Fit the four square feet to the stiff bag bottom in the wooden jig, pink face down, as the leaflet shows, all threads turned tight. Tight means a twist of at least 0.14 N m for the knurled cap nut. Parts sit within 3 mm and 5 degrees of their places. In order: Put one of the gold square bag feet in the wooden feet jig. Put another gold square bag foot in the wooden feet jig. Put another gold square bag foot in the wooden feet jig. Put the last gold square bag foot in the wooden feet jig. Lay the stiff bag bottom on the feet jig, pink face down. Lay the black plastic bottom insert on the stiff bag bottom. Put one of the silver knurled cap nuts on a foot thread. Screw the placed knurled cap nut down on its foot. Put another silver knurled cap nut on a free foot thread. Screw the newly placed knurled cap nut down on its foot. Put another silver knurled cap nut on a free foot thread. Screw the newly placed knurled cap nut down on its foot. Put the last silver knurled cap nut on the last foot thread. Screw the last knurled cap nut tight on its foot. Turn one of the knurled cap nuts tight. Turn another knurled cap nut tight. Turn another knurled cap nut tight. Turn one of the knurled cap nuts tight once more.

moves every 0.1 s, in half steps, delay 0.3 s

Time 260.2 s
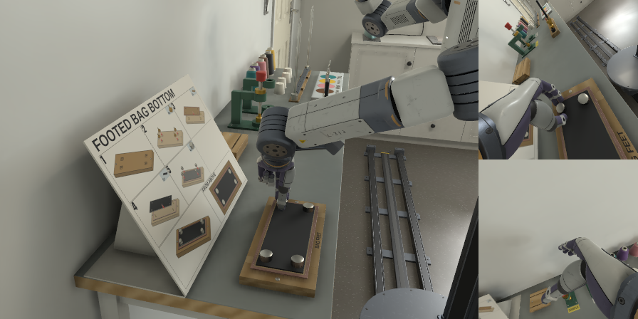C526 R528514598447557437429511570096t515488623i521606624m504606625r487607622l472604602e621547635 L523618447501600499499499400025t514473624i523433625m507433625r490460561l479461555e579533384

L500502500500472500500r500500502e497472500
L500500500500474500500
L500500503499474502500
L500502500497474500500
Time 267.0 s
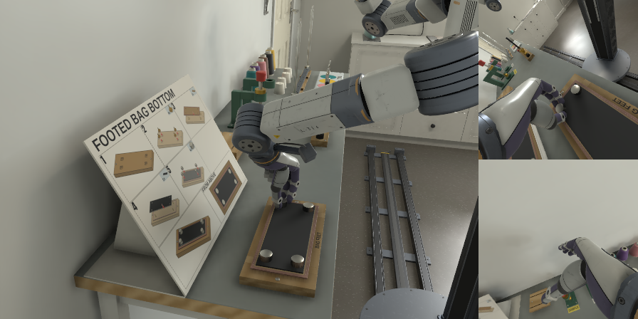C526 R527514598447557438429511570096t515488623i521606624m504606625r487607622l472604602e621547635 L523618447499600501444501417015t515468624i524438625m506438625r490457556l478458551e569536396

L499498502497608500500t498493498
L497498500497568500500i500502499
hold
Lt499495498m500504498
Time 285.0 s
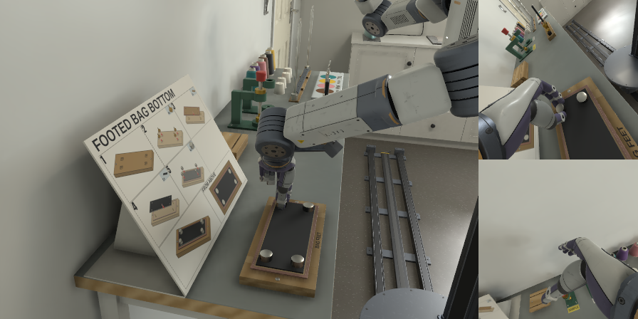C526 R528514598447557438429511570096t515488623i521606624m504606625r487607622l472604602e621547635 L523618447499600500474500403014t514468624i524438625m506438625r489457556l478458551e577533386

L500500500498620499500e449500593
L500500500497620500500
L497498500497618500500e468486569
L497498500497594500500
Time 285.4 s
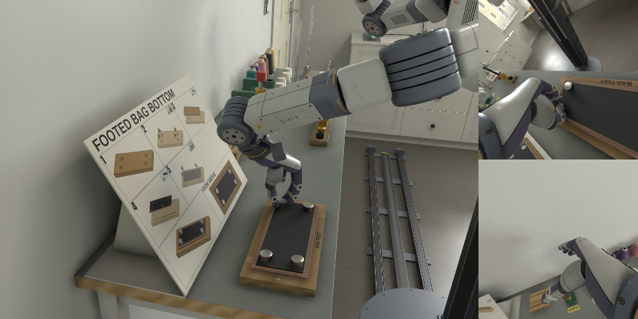C526 R527514598447557438429511570096t515488623i521606624m504606625r487607622l472604602e621547635 L523618447500600501410500456015t514468624i524438625m507438625r489457556l478458551e564536404

L498498499497548500500
Lt499492497i499504499m500506497
hold
hold
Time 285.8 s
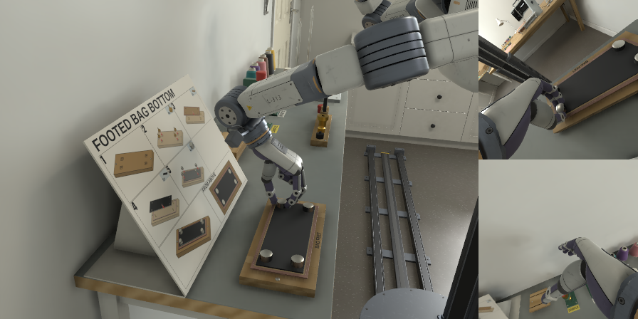C526 R528514599447557437429511570096t515488623i521606624m504606625r487607622l472604602e621547635 L523618448500600501403500526015t514468624i524438625m507438625r489457556l478458551e558534417

Lt500490497m499507497
Lt501487497i499505499m499509497
Lt500493498i499503499m500504498
L500498500500496500500t500501500i500500499m501500500
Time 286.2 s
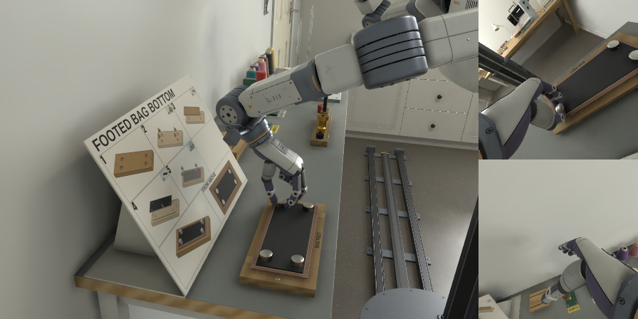C526 R528514598447557437429511570096t515488623i521606624m504606625r487607622l472604602e621547635 L523618447500600500404500528015t514468624i524438625m507438625r489457556l478458551e557534417

L500500500500468500500t500503500i500498500m501498500
L500500500500424500500t500503500i500497500m500497500e515508468
L501500498500392500500
L501500498500382500500e536506426
L502502497500380500500
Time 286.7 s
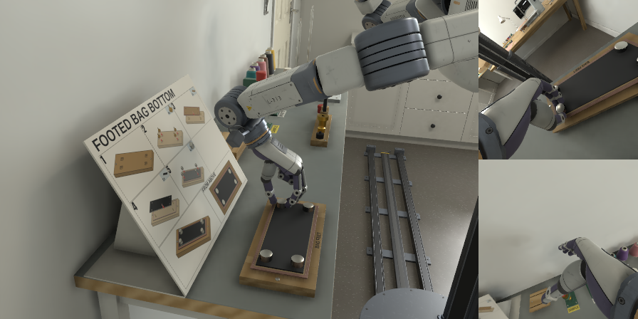C526 R528514598447557437429511570096t515488623i521606624m504606625r487607622l472604602e621547635 L523618448500600500401500512019t514470624i524437625m507436625r489457556l478458551e558534417

L501500498502380501500t501501500m500499500r500501502l500501501e555494406
L503500500502380501500
L502498501502380501500e567482410
L503500500502384501500r500500502l501500501
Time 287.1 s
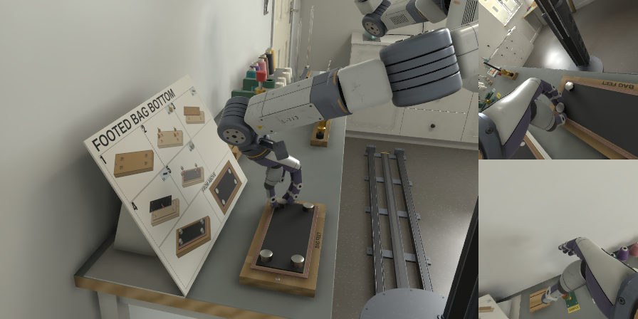C526 R527514598447557437429511570096t515488623i521606624m504606625r487607622l472604602e621547635 L523618447500600499418499443021t514471624i524435625m507434625r489457556l478458551e564536403

L503500500502390501500l501500501e554470438
L503500502502404501500r500501502l501500501
L500498503503434502500l500500502
L502500501502464501500
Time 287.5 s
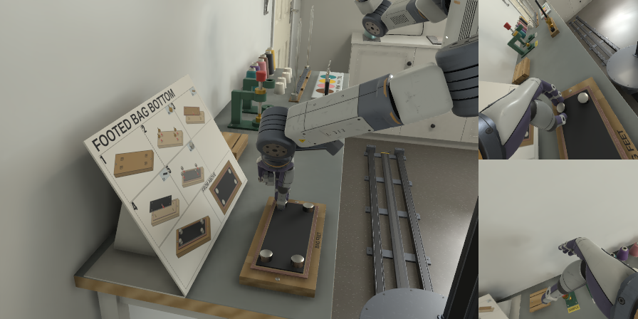C526 R528514598447557437429511570096t515488623i521606624m504606625r487607622l472604602e621547635 L523618447500600499499499400023t514472624i524435625m507434625r490458558l478459552e577533385

L502502501500476500500t500501500i500499500r500500502e497478500
L500500500500478500500r500500503l500500502
L500500500500480500500r500499503l501502503
L502500501500480500500r500500502l501502503
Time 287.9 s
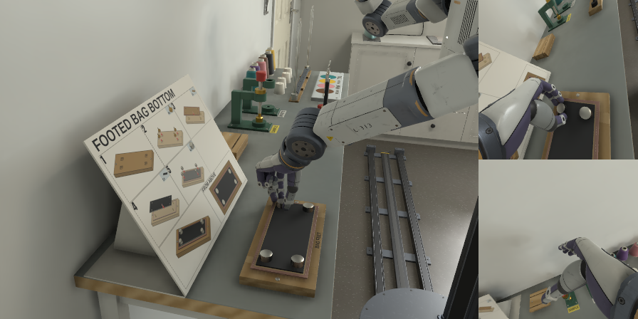C526 R528514598447557437429511570096t515488623i521606624m504606625r487607622l472604602e621547635 L523618447500600500541500409023t514472624i524435625m507434625r490459560l478459554e583527380

Re500498500 L502500501500480500500i500499501r500500502l501501503e482460516
L500500500500478500500e474454526
L498500499500478500500r500500502l500500502e475448528
L505502504501480498500e489474514
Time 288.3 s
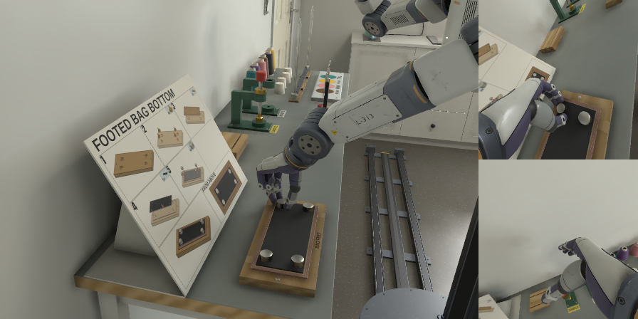C526 R528514598447557437429511570096t515488623i521606624m504606625r487607622l472604602e621547635 L523618448500600500555500416024t514473624i524434625m507434625r490458563l479461557e581522380

L505500504501478498500r500501501
L502500501498468499500r500501501
L497500495497454500500
L497500495499446502500
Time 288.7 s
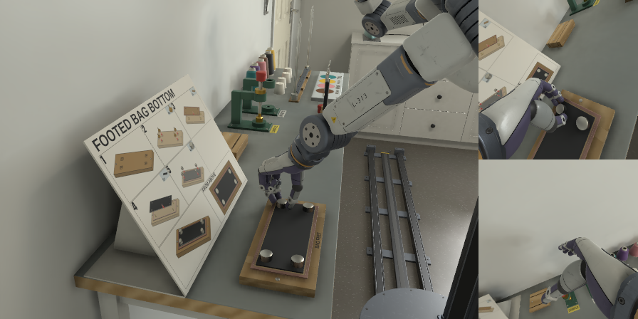C526 R527514598447557437429511570096t515488623i521606624m504606625r487607622l472604602e621547635 L524619448500600500565500424024t514473624i524433626m507434625r490459565l478461559e577513385

L497498498500446503500
L497498500502436501500
L499500502500412500500e485538519
L499500502500392500500
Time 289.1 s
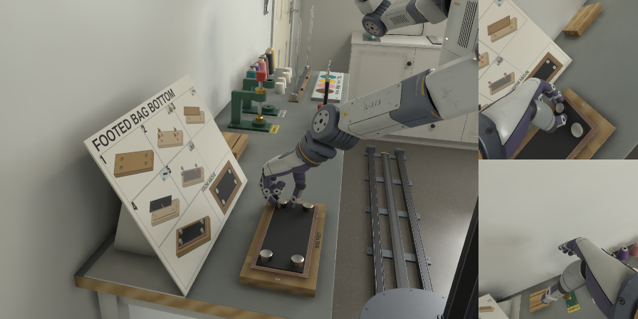C526 R528514598447557438429511570096t515488623i521606624m504606625r487607622l472604602e621547635 L524619448500600500587500450024t514473624i524433626m507434625r490460566l478461559e585527377

L498500503499382502500
L499502502500380500500e441546571
L498502503498380499500e436536580
L499500502498380499500e440530585
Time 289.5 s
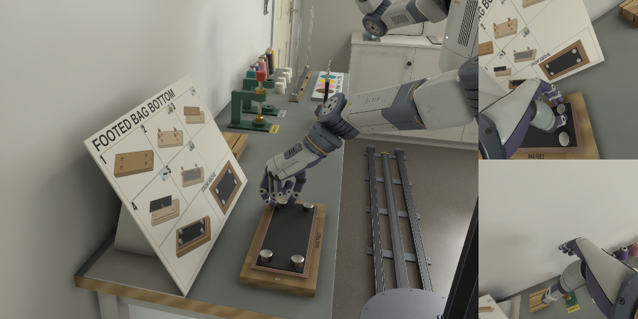C526 R528514598447557438429511570096t515488623i521606624m504606625r487607622l472604602e621547635 L523618447500600500599500514024t514473624i524433626m507434625r490460566l478461559e583536380

L500500503498380499500
L502500501498398499500e466530568
L502502501498442496500
hold
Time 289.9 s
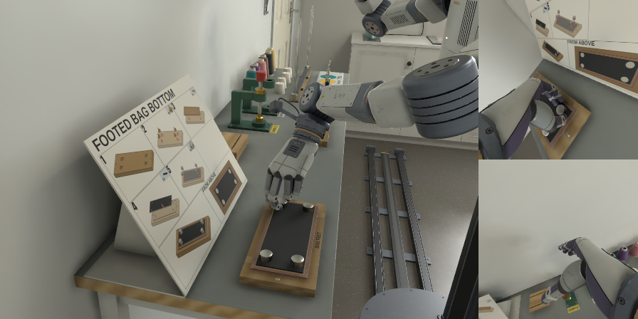C526 R527514598447557438429511570096t515488623i521606624m504606625r487607622l472604602e621547635 L523618448499600501554500584025t514473624i524433626m507434625r490460566l478461559e572544395

L502502501500498500500
hold
L500500500
Lt501498501i500505500m500504500
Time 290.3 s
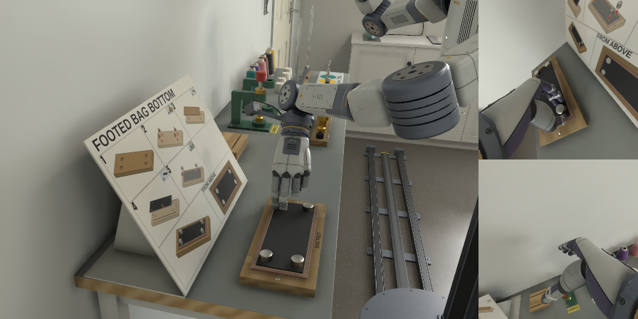C526 R527514598447557438429511570096t515488623i521606624m504606625r487607622l472604602e621547635 L523618448500600500520500598025t514473624i524433626m507434625r490460566l478461559e567548404

L500500500500502500500t501497501i500506500m500505500
L500500500500504500500t501496500
L500500500500512500500t500498499i500502499m500501499
L500500500500522500500t500495499i500503499m499502499r500500499l501500499
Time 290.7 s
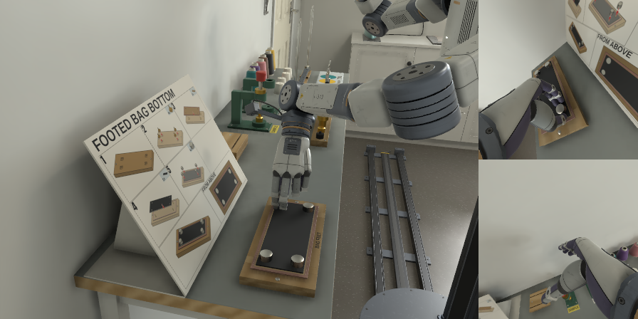C526 R527514598447557437429511570096t515488623i521606624m504606625r487607622l472604602e621547635 L523618448500600500520500598022t515472624i524435626m507435625r490460566l478461559e567548404

L500500500500554500500t500495499r500500497l501500497
L500500500500590500500t501492498i499504499m500503499e524464445
L501500498500610500500t500491497m500504498r500500497
L501498498500616500500t500491497i499503499m500505498r500500497l501499497
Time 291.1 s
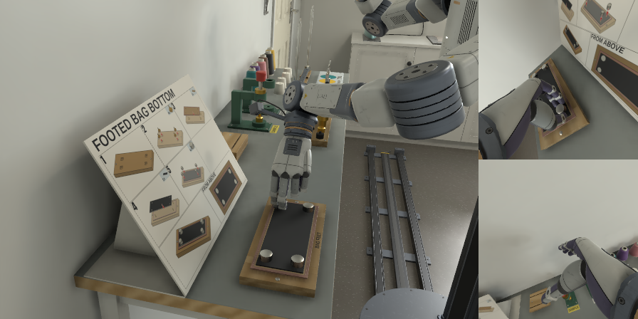C526 R527514598447557437429511570096t515488623i521606624m504606625r487607622l472604602e621547635 L523618448500600500533500594017t515470624i524439625m506437625r490460565l479461559e568548403

L501498498500620500500t499490497i500504499e557456422
L501498498500620500500t499489497i499505498m500506498r500500497
L500498497502614501500t498488496r500499497l500500498
L500500497503608500500t498487496i499506498m500507497l500500498e539452457
